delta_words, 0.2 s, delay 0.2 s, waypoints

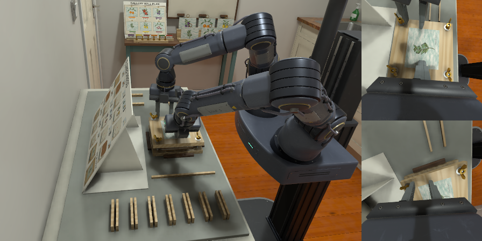R -26 574 943, 0 100 0, 100 0 -6, 36. L 27 577 827, -11 83 55, 98 1 18, 0. Base. Camera 656, 4 53 85, 100 -7 0

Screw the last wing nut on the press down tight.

R left 19 near 25 ccw 11 close 1 L down 4 tipaway 0 B500500500
